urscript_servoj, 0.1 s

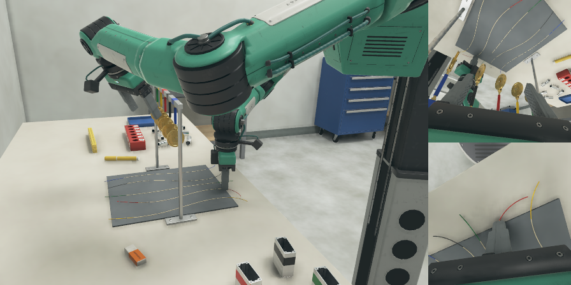R joints 38 15 -84 95 -141 86 -111, 397 23 866, 0 -1 -100, -18 98 -1, 0. L joints 61 33 -63 83 -86 91 100, 604 128 1119, -28 -41 -87, 82 -58 1, 91. Torso joints 868. Base. Camera 313 949 1338, 12 -93 -34, -99 -14 2
servoj([0.6568, 0.2638, -1.4673, 1.6560, -2.4662, 1.4999, -1.9419]) # right
rq_move(255) # right
servoj([1.0606, 0.5705, -1.0931, 1.4524, -1.5039, 1.5948, 1.7420]) # left
rq_move(44) # left
set_torso([0.868])
set_base([0.000, 0.000, 0.0000])

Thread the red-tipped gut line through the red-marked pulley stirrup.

servoj([0.6553, 0.2643, -1.4461, 1.6794, -2.4617, 1.5408, -1.9310]) # right
servoj([1.0605, 0.5710, -1.0929, 1.4535, -1.5038, 1.5947, 1.7426]) # left
set_base([0.000, 0.000, -0.0006])
